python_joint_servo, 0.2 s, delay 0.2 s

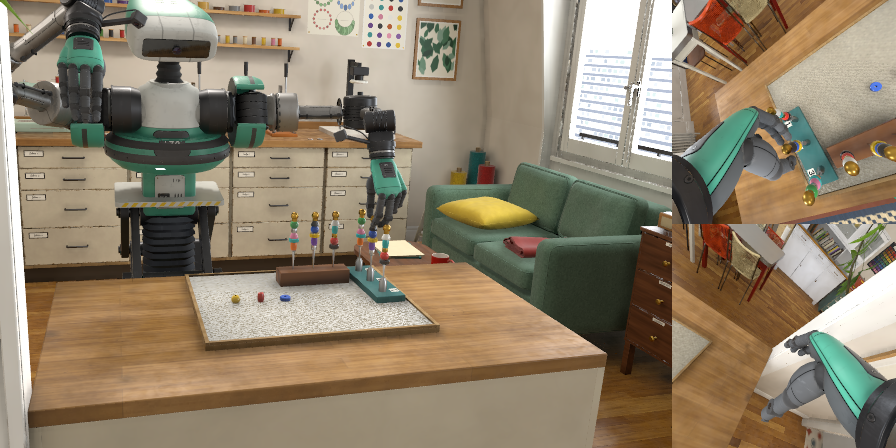R joints 109 41 -67 88 -108 96 -138, 575 -176 424, 0 0 -100, 100 0 0, 96, tips 15 -12 123, 21 106 124, 4 106 125, -13 107 122, -28 104 102. L joints 113 83 -106 100 86 -76 24, 468 429 182, -34 -3 -94, -94 -10 34, 24, tips 15 -27 124, 24 -67 125, 6 -67 125, -10 -40 66, -21 -40 59. Torso joints 294. Base. Camera 1923 -144 563, -92 30 -25, 30 95 5
right.servo_j([1.895, 0.709, -1.174, 1.527, -1.886, 1.676, -2.401])
right.gripper.move(0.096)
right.move_thumb(0.015, -0.012, 0.123)
right.move_index(0.021, 0.106, 0.124)
right.move_middle(0.004, 0.106, 0.125)
right.move_ring(-0.013, 0.107, 0.122)
right.move_little(-0.028, 0.104, 0.102)
left.servo_j([1.980, 1.440, -1.851, 1.741, 1.499, -1.329, 0.412])
left.gripper.move(0.024)
left.move_thumb(0.015, -0.027, 0.124)
left.move_index(0.024, -0.067, 0.125)
left.move_middle(0.006, -0.067, 0.125)
left.move_ring(-0.010, -0.040, 0.066)
left.move_little(-0.021, -0.040, 0.059)
torso.move(0.294)
base.move(0.000, 0.000, 0.000)

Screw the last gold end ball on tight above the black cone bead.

right.servo_j([1.894, 0.709, -1.175, 1.528, -1.886, 1.675, -2.400])
left.servo_j([1.966, 1.413, -1.838, 1.794, 1.335, -1.517, 1.322])
left.gripper.move(0.025)
left.move_thumb(0.015, -0.028, 0.124)
left.move_index(0.023, -0.066, 0.125)
